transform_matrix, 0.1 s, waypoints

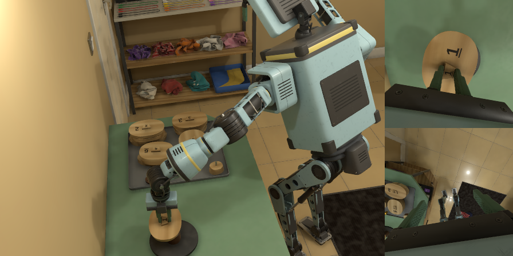R 512 -102 463, 0 0 -100, 0 -100 0, 110. L 1 841 113, 0 1 -100, -57 -82 -1, 25. Base. Camera -1003 1352 1395, 66 -44 -61, -61 -79 -8
right matrix: 1.000 0.002 0.001 0.512 0.002 -1.000 0.001 -0.102 0.001 -0.001 -1.000 0.463; gripper: 0.110
left matrix: 0.818 -0.575 0.003 0.001 -0.575 -0.818 0.006 0.841 -0.001 -0.006 -1.000 0.113; gripper: 0.025
base: 0.000 0.000 0.000

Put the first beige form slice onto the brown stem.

right matrix: 1.000 0.000 0.001 0.513 0.000 -1.000 0.000 -0.102 0.001 0.000 -1.000 0.462
left matrix: 0.822 -0.570 0.000 -0.023 -0.570 -0.822 0.001 0.829 -0.001 -0.001 -1.000 0.111; gripper: 0.000
